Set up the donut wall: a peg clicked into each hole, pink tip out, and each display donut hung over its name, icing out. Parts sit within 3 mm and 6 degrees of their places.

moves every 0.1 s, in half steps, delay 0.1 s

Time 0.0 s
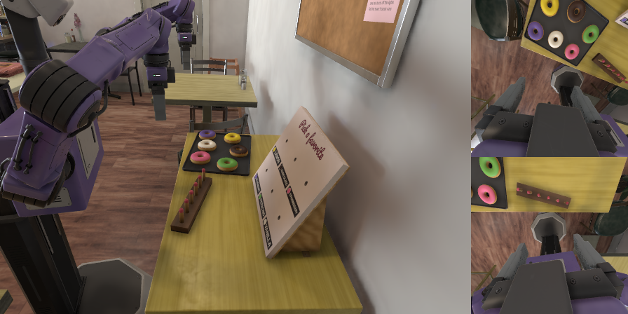C530 R452576439500600500524500403094e435539358 L453567549500600500524500403094e377547550

hold
B500500495
B500500481
R501500498 L501500498 B500500461
L504500495 B500500444
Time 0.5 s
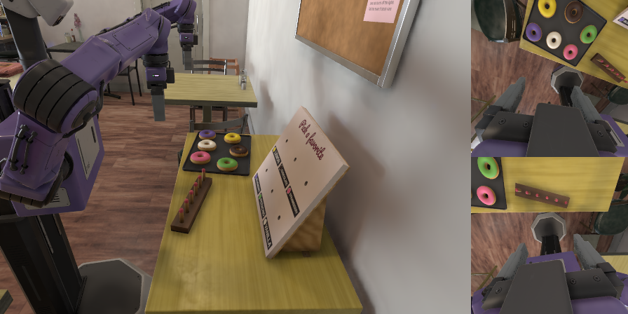C530 R452576436500600500521500402094e434539357 L456567546500600500521500402094e379547550

B500500435
B500500434
R498500498 B500500439
B500500451
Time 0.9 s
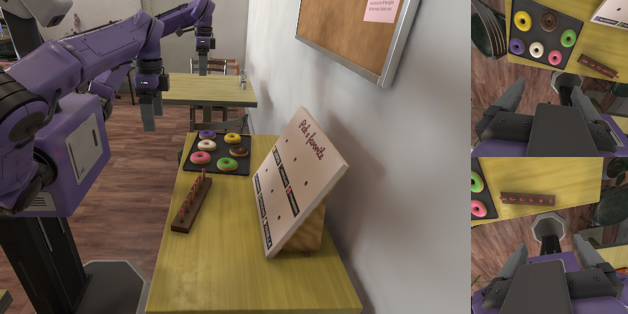C530 R451576419500600500503500400094e420539346 L476567527500600500503500400094e399547545

R498500502 B500500467
hold
R500500504 L498500504
hold
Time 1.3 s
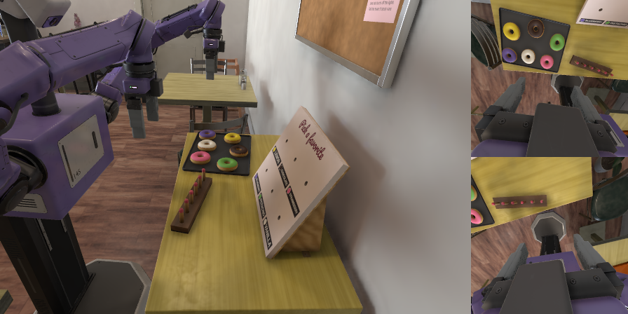C530 R450576412500600500495500400094e410539340 L483567517500600500495500400094e410547541

R500498504 L498500504
hold
hold
hold
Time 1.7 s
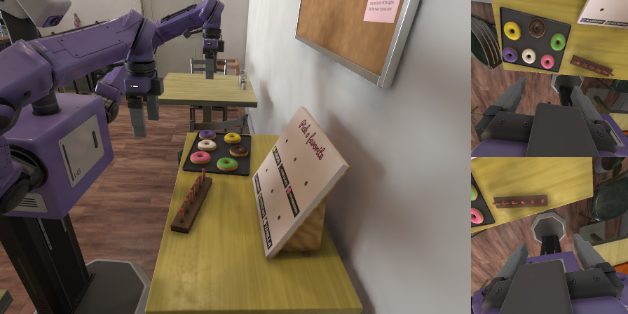C530 R450576413500600500495500400094e411539341 L482567518500600500495500400094e410547541

hold
hold
E510501
E534505
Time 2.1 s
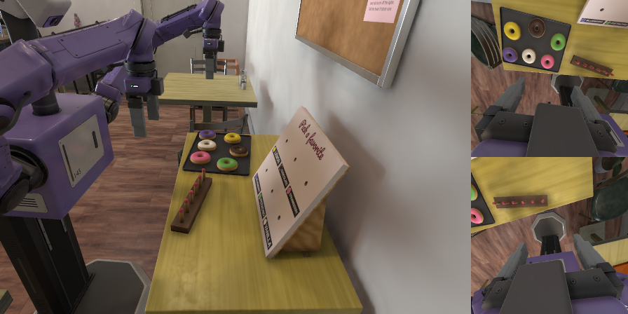C530 R450576413500600500495500400094e411539341 L482567518500600500495500400094e410547541

E563509
E581512
E577511
E552507
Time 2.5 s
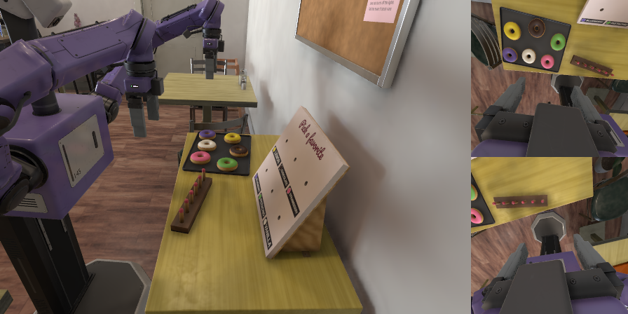C530 R450576413500600500495500400094e410539341 L482567518500600500495500400094e410547541

hold
hold
hold
hold
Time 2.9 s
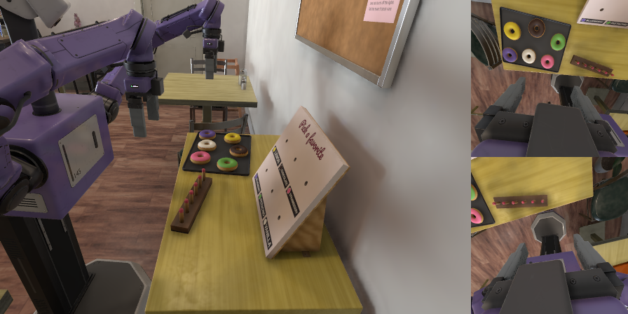C530 R450576413500600500495500400094e410539341 L482567518500600500495500400094e410547541

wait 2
R499500471503502497500 L496516473500500500497
R495500442507506492500 L491534442500500500491
R493500406513510488500e455540404 L487554410
R489498383514512486500e446556389 L482564389500502500495
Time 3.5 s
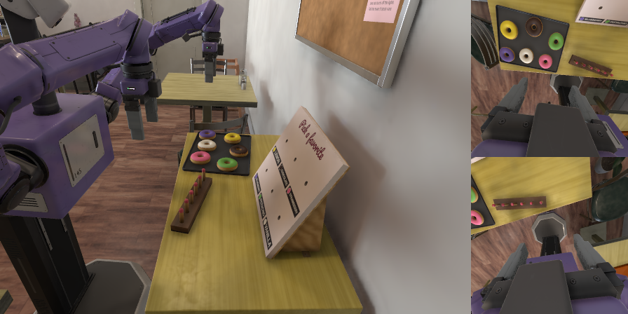C530 R449576405504600503493504400094e407542333 L481572511500600500495500400085e410548542

R489500373517512485500e438572386 L482570380
R490500371515512484500e435582394 L482574378500502500495
R492500371515512484500e441598401 L482576380
R490498371515512484500e442604414 L482574380498500499495e536500476
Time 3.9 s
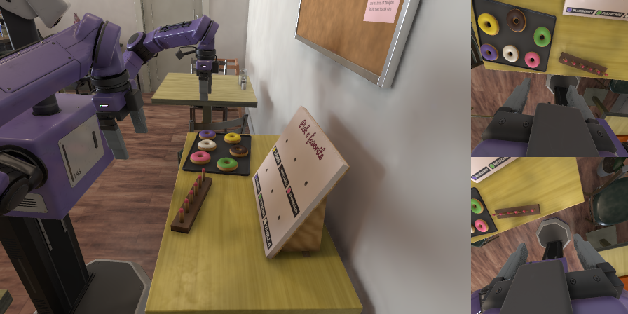C530 R448576387512599512487513402094e399551318 L479582493500600501494501400075e412549541

R491498369515514484500e441608427 L482574378e539498468
R489498368515514484500e443610438 L483574377498500499495e544496460
R491498369515514484500e444608451 L482574378e546492450
R491498369515512484500e446602463 L480574378498500499495e549492442
